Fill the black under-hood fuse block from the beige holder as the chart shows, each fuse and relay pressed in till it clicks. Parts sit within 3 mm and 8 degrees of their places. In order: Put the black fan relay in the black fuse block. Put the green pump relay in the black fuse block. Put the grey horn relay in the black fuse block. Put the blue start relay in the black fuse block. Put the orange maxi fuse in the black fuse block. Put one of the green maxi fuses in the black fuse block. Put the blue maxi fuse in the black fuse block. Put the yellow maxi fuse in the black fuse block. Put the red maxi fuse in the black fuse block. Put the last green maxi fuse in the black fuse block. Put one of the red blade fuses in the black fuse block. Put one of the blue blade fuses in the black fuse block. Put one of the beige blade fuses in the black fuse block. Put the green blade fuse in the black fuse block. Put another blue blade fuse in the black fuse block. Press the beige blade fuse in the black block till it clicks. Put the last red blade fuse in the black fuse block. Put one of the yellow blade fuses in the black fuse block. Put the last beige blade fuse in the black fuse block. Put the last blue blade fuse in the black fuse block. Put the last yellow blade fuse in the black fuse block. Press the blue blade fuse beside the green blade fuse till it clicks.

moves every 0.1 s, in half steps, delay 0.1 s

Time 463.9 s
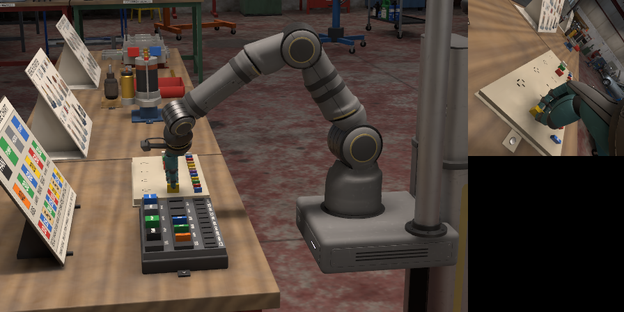C516 R463649699500600500487500599004t513530604i520547605m504546605e536563672

R501458497
R501440488500498500500
R505426461
R508424430500496500500
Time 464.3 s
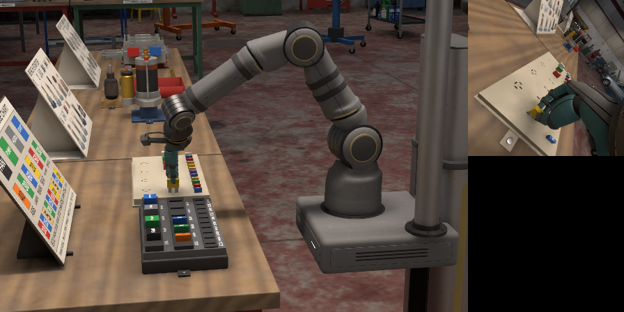C516 R463645698500600500487500599004t513530604i520547605m504546605e538561672

R513442396500496500500
R516464372500496500500
R518482357500496500500
R518494350500496500500
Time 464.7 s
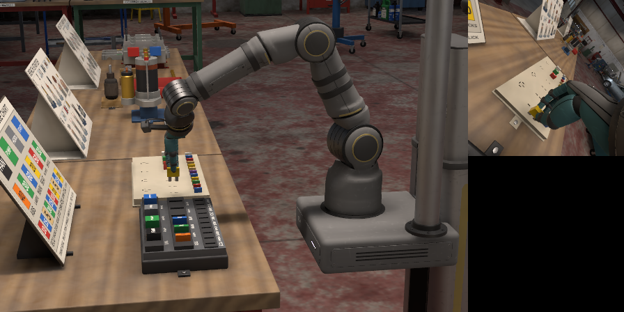C516 R464635686500600500485500599004t513530604i520547605m504546605e543559671

R520498349499496498500
R520500349499496498500e483514464
R519502352499494498500
R519504361
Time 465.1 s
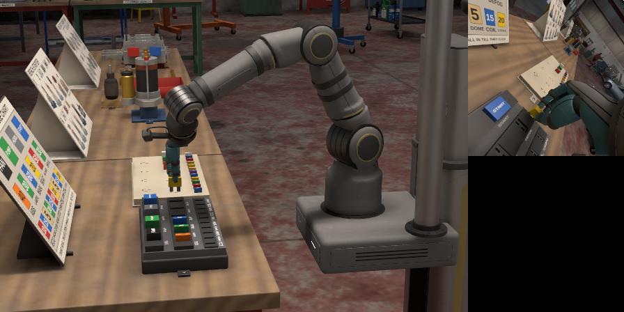C516 R467634663500600500483500598004t513530604i520547605m504546605e543561665

R516510381500496500500
R513516405
R509524439500498500500
R504528469
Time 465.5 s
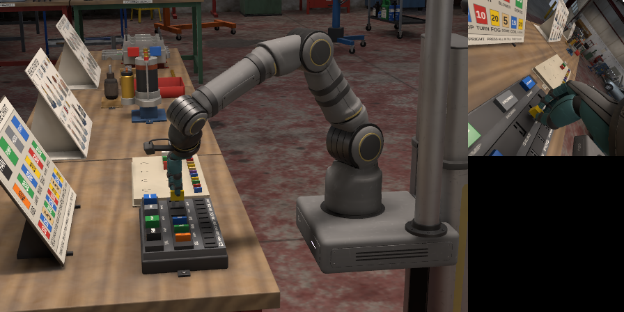C516 R469635643500600500481500598004t513530604i520547605m504546605e539564659

R501524488t500516494
hold
R500508500
hold
